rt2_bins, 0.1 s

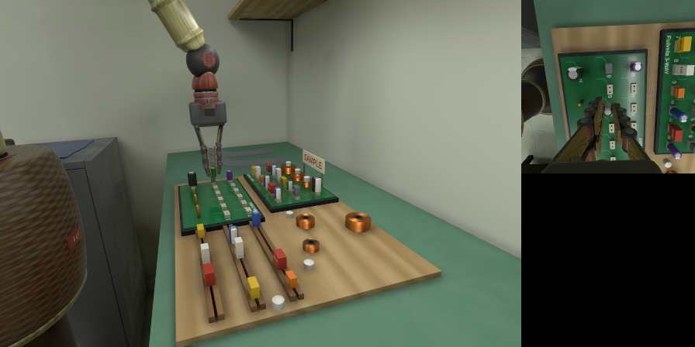R 511 164 101, 0 -1 -100, 99 10 0, 14. Camera 511 -603 325, 16 94 -31, 98 -18 -4

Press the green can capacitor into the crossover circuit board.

0 128 132 125 128 128 128 254
